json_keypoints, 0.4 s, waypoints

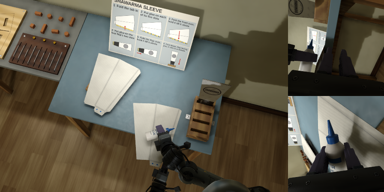R 504 18 831, 70 18 -69, -67 -18 -72, 39. L 402 -21 746, 93 -37 0, 0 0 -100, 20. Base. Camera 214 98 2091, 35 -1 -94, -3 -100 0
{"right": {"points": [419.5, -3.4, 914.1, 523.3, 23.1, 852.6, 484.0, 12.6, 810.0]}, "left": {"points": [289.8, 22.7, 745.5, 401.6, -21.2, 726.0, 401.5, -21.1, 766.0]}, "base": [0.0, 0.0, 0.000]}

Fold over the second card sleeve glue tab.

{"right": {"points": [417.2, -3.9, 914.0, 508.2, 19.5, 838.7, 494.1, 15.8, 823.5]}, "left": {"points": [286.9, 23.6, 745.0, 398.6, -20.3, 725.0, 398.6, -20.3, 765.0]}}
